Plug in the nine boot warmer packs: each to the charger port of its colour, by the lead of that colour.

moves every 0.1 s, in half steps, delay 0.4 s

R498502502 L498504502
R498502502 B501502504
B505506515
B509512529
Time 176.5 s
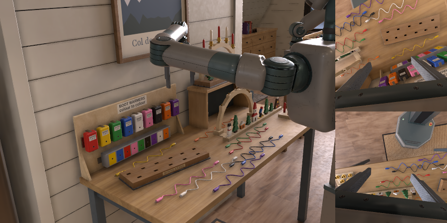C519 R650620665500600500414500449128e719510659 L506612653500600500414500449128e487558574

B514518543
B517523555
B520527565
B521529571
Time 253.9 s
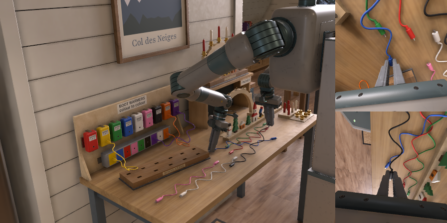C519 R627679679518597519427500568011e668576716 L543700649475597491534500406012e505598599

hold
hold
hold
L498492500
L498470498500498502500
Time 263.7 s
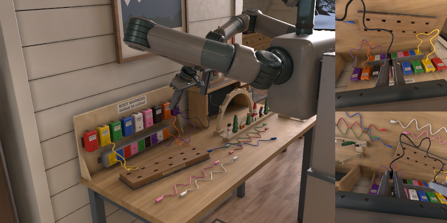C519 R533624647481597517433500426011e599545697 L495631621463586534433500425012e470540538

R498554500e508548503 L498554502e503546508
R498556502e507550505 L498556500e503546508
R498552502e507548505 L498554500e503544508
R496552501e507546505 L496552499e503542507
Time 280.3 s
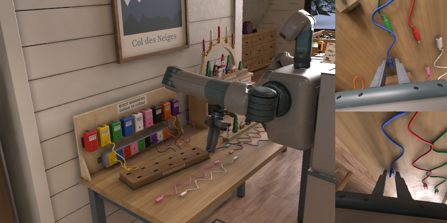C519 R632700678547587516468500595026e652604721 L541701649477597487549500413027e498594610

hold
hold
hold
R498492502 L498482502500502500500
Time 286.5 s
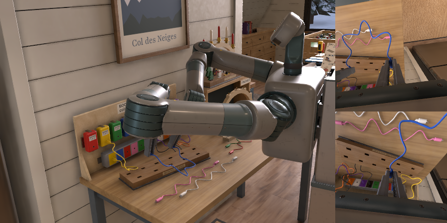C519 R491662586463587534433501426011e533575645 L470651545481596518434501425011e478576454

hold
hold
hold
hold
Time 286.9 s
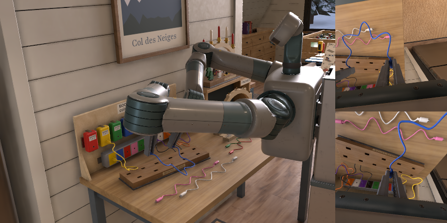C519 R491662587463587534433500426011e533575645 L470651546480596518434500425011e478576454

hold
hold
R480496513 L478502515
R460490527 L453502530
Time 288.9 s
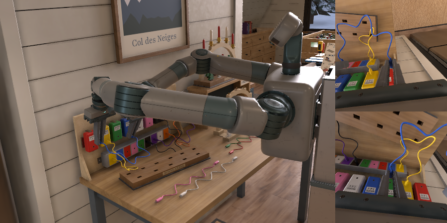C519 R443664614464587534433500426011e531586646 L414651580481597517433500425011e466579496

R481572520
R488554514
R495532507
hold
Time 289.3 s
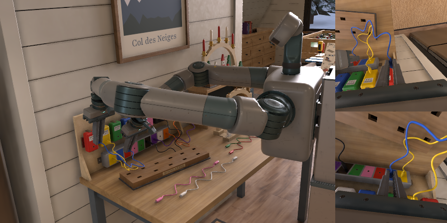C519 R437683619463587534433500426011e529599644 L414651580480596518434500425011e466579496

hold
R500504502
hold
hold
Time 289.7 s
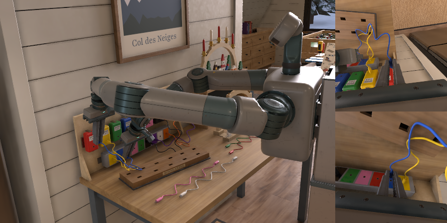C519 R435689620463587534433500426011e529604642 L414651580481597517434500425011e466579496

hold
hold
R501502504 L499502506
R501502506
hold
hold
R500504502 L499504504
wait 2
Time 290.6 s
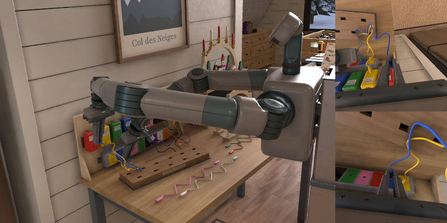C519 R435689621463587534433500426011e529604643 L414651580481597517434500425011e466579496

R491502505
R485502508
R480502509
R482504514
R481504518
R479504521
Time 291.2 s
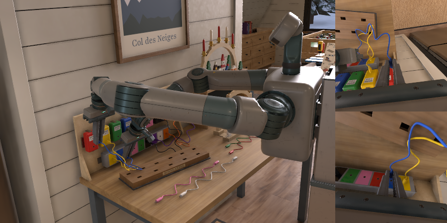C519 R435689621463587534433500426011e528604642 L414651580481597517434500425011e466579496

R477502523
R474504529
R476504529
R481504524
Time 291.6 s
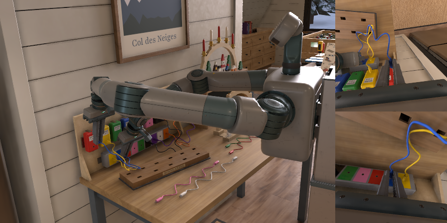C519 R432689622463587533433500426011e528606640 L414651580481597517434500425011e466579496

R492504513
R499504506
R501504504
hold
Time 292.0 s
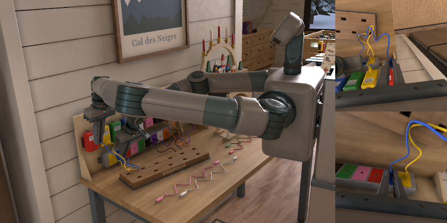C519 R430689624465588532433501426011e528607639 L414651580480596518434500425011e466579497

hold
hold
hold
hold
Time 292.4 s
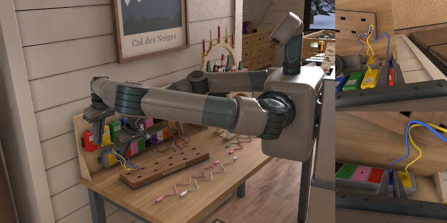C519 R430689624463587533433500426011e528606640 L414651581481597517434500425011e466579497

R499502504500500500515
hold
hold
hold
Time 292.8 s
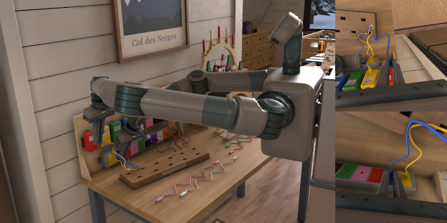C519 R430689624463587533433500426011e528606640 L414651580481597517434500425011e466579496

R504496499 L500494512
R511480493 L500480528
R522460487 L498462554498496500500
R533440482 L499444577498492500500
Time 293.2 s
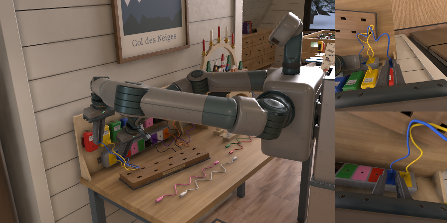C519 R430689624463587533433500426026e528606640 L414651580481597517434500425011e466579496

R545428484 L505436596500486500500
R557424494 L515432609500480502500
R572430508 L528444615500474502500
R587440530 L546458620500472502500
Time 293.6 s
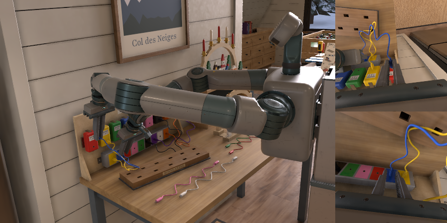C519 R434683621463587533433500426026e529601643 L414645587481597517435500424011e466576504

R598454550 L562476616500472500500e530472589
R606464565 L575490610500476500500e530476577
R611470574 L585504599500480500500e528480562
R614472579 L593514588502486500500e521484549
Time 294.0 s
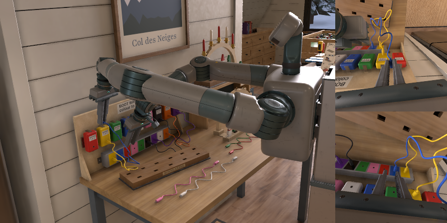C519 R445670622462586533433500426026e534589653 L418635606478597514446500416011e470571523

R614474577 L597528574
R614474577 L599542558
R609474574 L590568537500506500500
R601474571 L575596515500516500500
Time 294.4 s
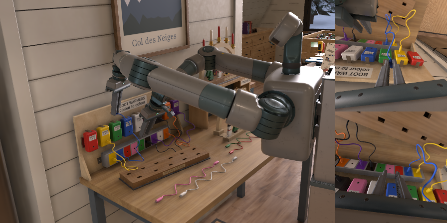C519 R463663633462586533433500425026e546581670 L432634623476597511457500410011e475568538

R585478558e570468548 L549614499500526498500
R564484545e554472532 L521614493500532498500
R542488530 L500598498500534498500
R524496519 L485574508500532500500
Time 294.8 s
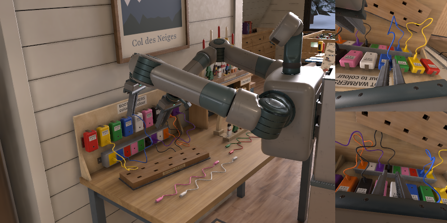C519 R482658645462586533433499425026e562575685 L448643631476596512455500411011e476569542

R512498514 L481552518500526500500
L479536521500518500500
R501504504500500500500 L483524518
R500504502 L488516510
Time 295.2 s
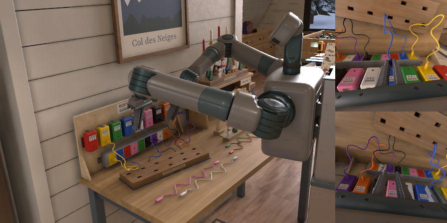C519 R491655651463587533433500425026e571572691 L450660630479596516439500421011e472579539

hold
L497504504
hold
hold
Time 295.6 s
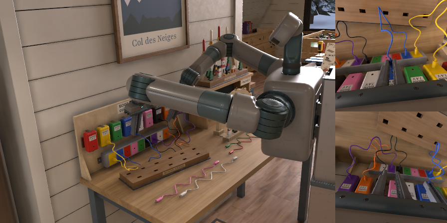C519 R492654652463587533433500426026e572572691 L447665632481596518433500426011e472583541

hold
L497502508
L494502513
L490502517
L485502518
L481502520
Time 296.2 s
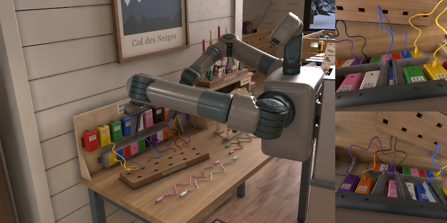C519 R492654652463587533433500426026e572572691 L447665633480596518433500426011e472583541

L479504521
L477504523
L474504527500500502500
hold
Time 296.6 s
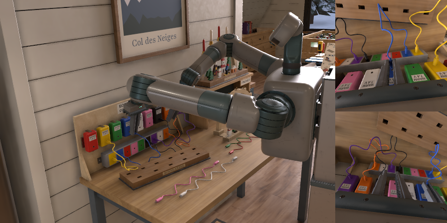C519 R492654652463587533433500426026e572572691 L445665635481596518433500426011e473584544

hold
L490504511
L497504504
L500504502
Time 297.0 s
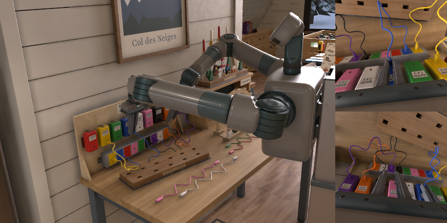C519 R492654651463586533433500425026e571572691 L443665636482597516433500426011e474587548

hold
hold
L499504504
hold
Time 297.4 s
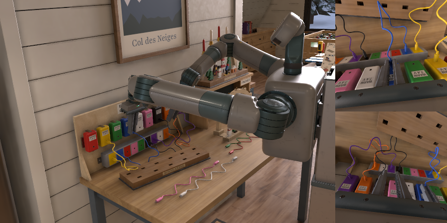C519 R492655652463587533433500426026e572572691 L443665636481597516433499426011e474586546

hold
L499504504500500500515
hold
hold
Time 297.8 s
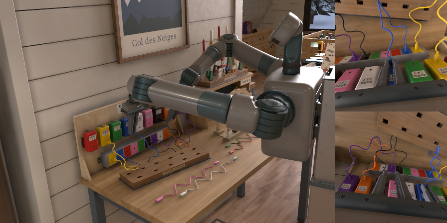C519 R492654652463587533433500426026e572572691 L443665636480597517433499426011e473585546

hold
R505504507500502500500 L502494500500498500500e496482485
R514502512500506500500 L504476499500492500500e498470484
R524500519498512498500 L515460496500484500500e500460484
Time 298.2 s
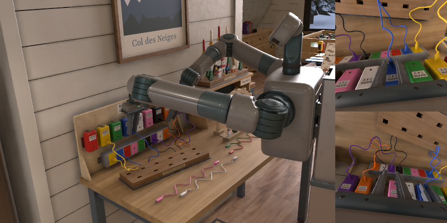C519 R492654652463587533433500426026e572572691 L443665637480596517433499426026e473585546

R533498525498518498500 L527454496500476500500e504454486
R537496527496520497500 L535458497500470500500e507452491
R534494529496518497500 L540466500500470500500
R529494526496516497500 L538474501498474498500
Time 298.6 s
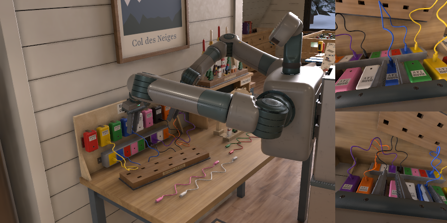C519 R494654653464587534431500428026e573572692 L444661636479596517436500423026e474582545

R521496523496512497500 L530480502498480498500
R512498516498508498500 L518488503498486500500
hold
R501502504 L504502503500498500500
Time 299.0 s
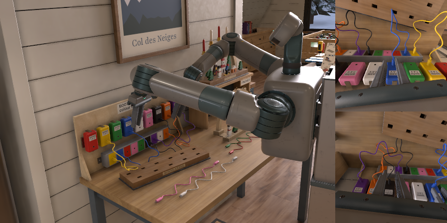C519 R500653657469588536424500435026e577571694 L451654635477596513450500413026e476575546

hold
hold
hold
B498498496
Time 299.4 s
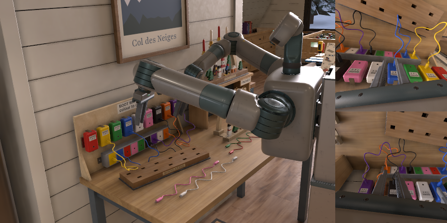C519 R501652659471588537421500438026e578570695 L453652635476596511455499410026e477573547

B494493483
B487486466
B481480450
B477475440
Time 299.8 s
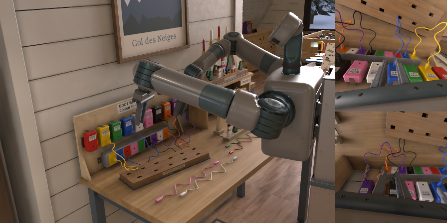C519 R502652659471588537421500439026e579570695 L454652636476596512455500411026e477573547

B476474435
B476475438
B479478446
L474512496 B485484459
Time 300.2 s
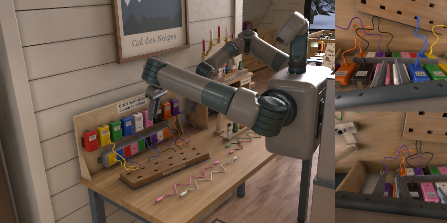C519 R530652677477588541413500450026e610570702 L479652660478596515443500418026e489573569

B492491476
hold
hold
hold
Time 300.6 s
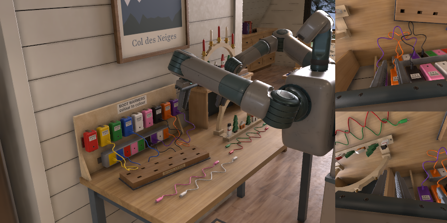C519 R565652692483588544407499464026e645571703 L512652684480596518431499428026e506574592

hold
hold
hold
hold
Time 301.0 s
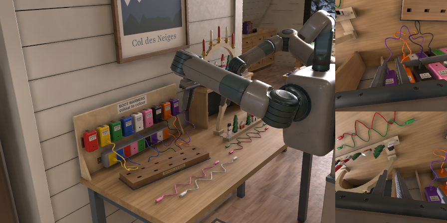C519 R566652693484588544406500466026e648571703 L513652685481596518430500429026e508574594

hold
R515512506498504500500 L507512493500492500500
R535520513498510500500 L522520485500484500500
R560528521496518499500 L538528475500472500500
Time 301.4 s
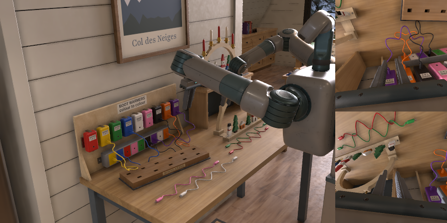C519 R567652694484588544406500466026e648571703 L514652686481596518430499429026e508574594

R571532524496522497500 L549532471500464500500
R579536525496526497500 L551536467500458500500
R581538526494526497500 L551538467500454500500
R583538526494528499500e569512510 L551538467498454498500
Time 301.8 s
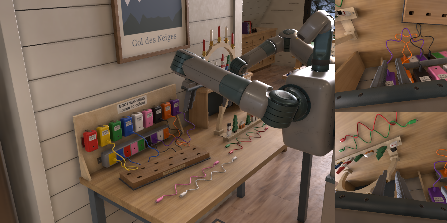C519 R572654695486589544405500470026e652572705 L517654683479596517436500423026e508574594

R583538526494528499500 L551538467498452498500
R583538526494528499500 L553538467500452498500
R583538526494528499500 L553538467500452500500
R583536528494530499500 L553538469500454500500
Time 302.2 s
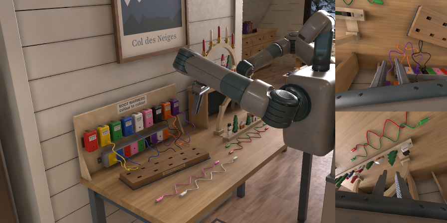C519 R587660700493590543401500485026e662576707 L527660677475596511458500409026e511573597

R581536528494530499500 L553538471498454498500e531488523
R581536528492528499500 L554538473500454498500e533488523
R579536527492528499500 L554536473500452498500e533492523
R577536527494528499500 L558536474500452500500
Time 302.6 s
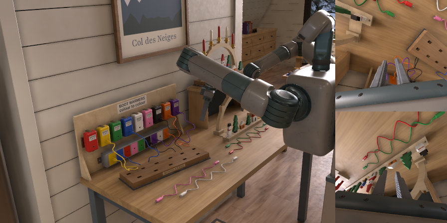C519 R602666704500592540400499502026e674580709 L536666672473596504485500401026e515573601

R571536526494528501500e576518491 L560536474500452500500
R565536523494530501500e572518490 L564538477500452500500
R559536523494530501500e564518489 L566538479500454498500
R552540519494532501500e556518490 L563540481500454498500
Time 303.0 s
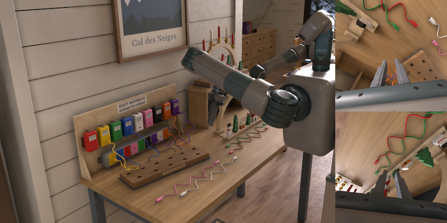C519 R616672709507593535402500519026e686585708 L546672667474596497513500401026e521574606

R542540520493532503500 L559540484500454498500
R530542514493532503500 L548542489500454500500
R523544511493532503500 L537544493500458500500
R513544508493530503500 L525546495500464498500
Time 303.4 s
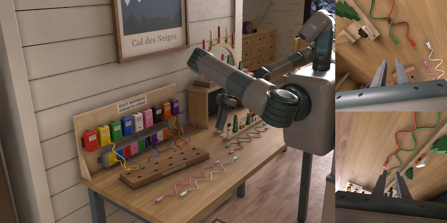C519 R627678713512595530407500537026e696589707 L558678663476597490540500408026e527577611

R505544505493526503500 L512546498500470498500
R500540502496520501500 L504542499500478498500
R498536500498514500500 L502538500500486500500
R498524500 L500526502
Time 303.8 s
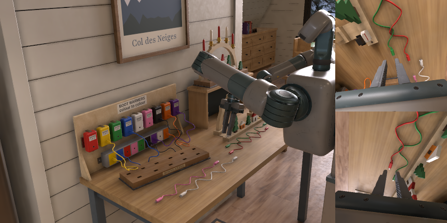C519 R632685715515596524416500554026e698592707 L565685661479596484562500421026e531582615

hold
R498506502
hold
hold
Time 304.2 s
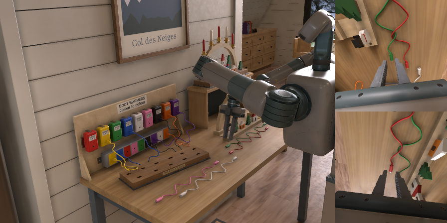C519 R632691715517597520421500562026e697595708 L566691661481597482570500428026e532587616

hold
hold
R496502501 L496502499
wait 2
R496502499
hold
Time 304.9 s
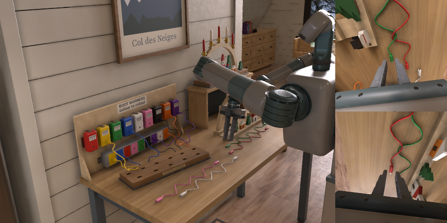C519 R632691715516596520421500562026e697596708 L566691661481597482570500428026e532587616

hold
R496516499 L498518500
R498532500 L496534499
R498544500500500502500 L496546497
R498546502 L498546500
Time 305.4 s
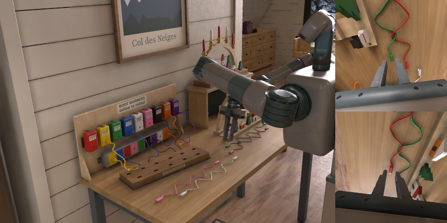C519 R632691715516596520421500562026e697596708 L566691661481597482570500428026e532587616

R498540502e510508497 L500540500
R498530500 L498530500
R498518500 L496518501
L496510501
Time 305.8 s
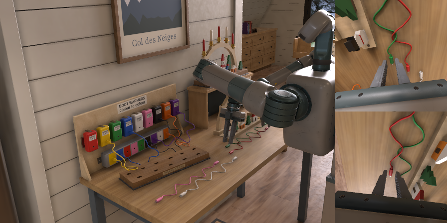C519 R632697715516597520421500562026e696598708 L566697660481597482570500428026e532591617

hold
hold
hold
R498504500500500498474 L498504502500500498474
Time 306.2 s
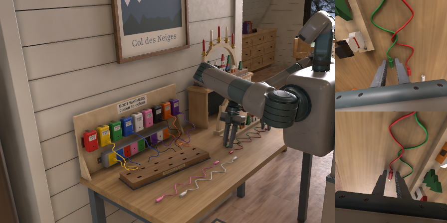C519 R632700715515597520421499562026e695599708 L566701660481597482570500428026e532593617

hold
hold
hold
hold
hold
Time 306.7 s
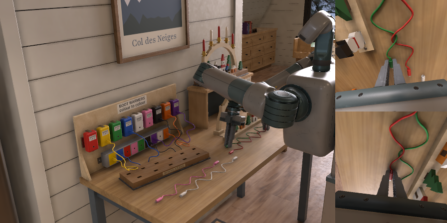C519 R632700715516597521421500562011e694599708 L566701660482597482570500428012e532594617

R496480501495498503500 L502482498500498498500
R496454501491498507500 L509460491503496496500
R494426499488500510500 L528434472507488495500e485422480
R494416497486500510500 L549424450509480493500e485410476
R495422495489500509500 L571434427507470493500e495414479
R494440497489500507500 L583456413503464494500e506430487
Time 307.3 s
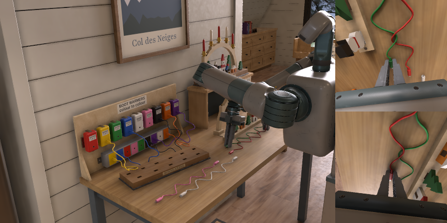C519 R632699715515597519421500561011e697598708 L566699660482597482570500429012e531591616

R494460499 L593482402499462496500e522448499
R494478501495500503500 L595498398496462497500
L598508395494462501500
L594514394492462503500
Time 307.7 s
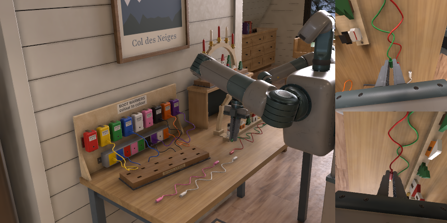C519 R631685714509599513421499561011e704593706 L575687651487598486579501438012e529579612

R498500500 L578516406490468503500
L551520426490476503500
L494526471492494501500
L444534512496508499500
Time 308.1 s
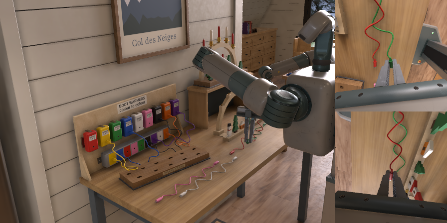C519 R631681714507599510421499561011e705592705 L592686634491598482590500457012e535575615

L427548534498514500500
L439558532500514500500e488524500
L465556519e507524509
L482546512502506500500e501526506
